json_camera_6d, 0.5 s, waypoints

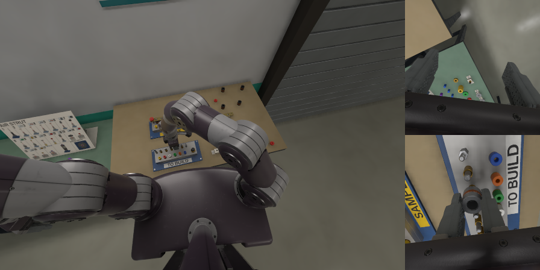R -155 60 840, 0 47 88, 24 86 -45, 27. L -491 251 493, 1 46 89, -37 83 -43, 94. Base. Camera 863, 0 -46 -89
{"right": {"position": [-0.155, 0.060, 0.840], "rotation": [0.972, -0.210, 0.110, 0.236, 0.859, -0.455], "gripper": 0.027}, "left": {"position": [-0.491, 0.251, 0.493], "rotation": [0.930, 0.323, -0.174, -0.367, 0.826, -0.427], "gripper": 0.094}, "base": [0.000, 0.000, 0.000]}

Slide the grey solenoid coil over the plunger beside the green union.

{"right": {"position": [-0.156, 0.072, 0.862], "rotation": [0.972, -0.209, 0.111, 0.236, 0.859, -0.453], "gripper": 0.000}, "left": {"position": [-0.491, 0.251, 0.493], "rotation": [0.930, 0.323, -0.174, -0.367, 0.826, -0.427], "gripper": 0.094}, "base": [0.000, 0.000, 0.000]}
